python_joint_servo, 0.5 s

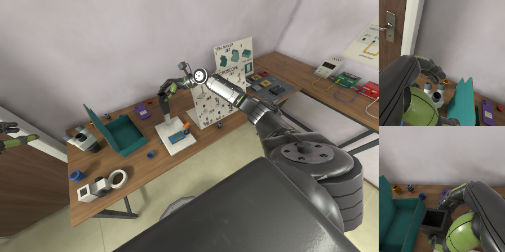R joints 48 44 -41 84 88 -49 31, 594 -167 243, -6 77 -64, 100 5 -3, 29, tips 15 22 124, 24 65 125, 7 66 125, -10 42 56, -22 42 51. L joints 82 87 -76 136 45 -50 125, 470 263 386, 52 -64 -57, -78 -63 0, 68, tips 15 -5 125, 24 -88 126, 6 -88 125, -10 -40 65, -21 -39 59. Torso joints 464. Base. Head -29 53. Camera 88 -36 665, 53 -30 -80, -49 -87 0
right.servo_j([0.835, 0.772, -0.723, 1.458, 1.533, -0.858, 0.537])
right.gripper.move(0.029)
right.move_thumb(0.015, 0.022, 0.124)
right.move_index(0.024, 0.065, 0.125)
right.move_middle(0.007, 0.066, 0.125)
right.move_ring(-0.010, 0.042, 0.056)
right.move_little(-0.022, 0.042, 0.051)
left.servo_j([1.428, 1.526, -1.321, 2.381, 0.790, -0.881, 2.177])
left.gripper.move(0.068)
left.move_thumb(0.015, -0.005, 0.125)
left.move_index(0.024, -0.088, 0.126)
left.move_middle(0.006, -0.088, 0.125)
left.move_ring(-0.010, -0.040, 0.065)
left.move_little(-0.021, -0.039, 0.059)
torso.move(0.464)
base.move(0.000, 0.000, 0.000)
head.move(-0.510, 0.922)

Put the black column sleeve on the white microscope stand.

right.servo_j([0.716, 0.698, -0.738, 1.307, 1.601, -0.749, 0.312])
right.gripper.move(0.014)
right.move_thumb(0.018, 0.040, 0.120)
right.move_index(0.023, 0.057, 0.123)
right.move_middle(0.006, 0.056, 0.122)
right.move_ring(-0.011, 0.042, 0.056)
right.move_little(-0.021, 0.041, 0.052)
left.servo_j([1.427, 1.528, -1.321, 2.383, 0.788, -0.880, 2.179])
left.move_thumb(0.015, -0.006, 0.125)
left.move_index(0.024, -0.089, 0.125)
left.move_middle(0.007, -0.089, 0.125)
